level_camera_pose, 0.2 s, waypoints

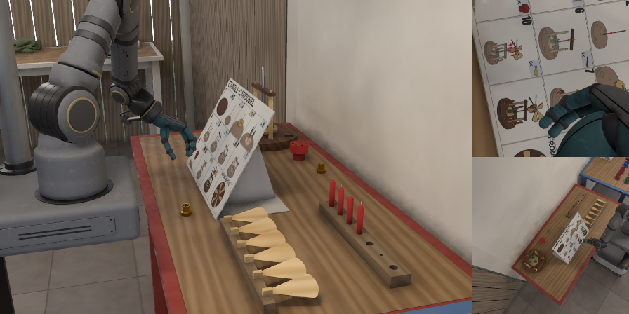R -151 462 1329, 26 90 -36, 83 -1 56, 33, tips 13 17 104, 20 62 106, 5 62 105. Base. Camera 594, -1 34 94, 100 2 0
R462615582526590464583499556033t500500500i500500500m500500500 B500500500

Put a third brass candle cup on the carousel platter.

R462624570529583452585500552033
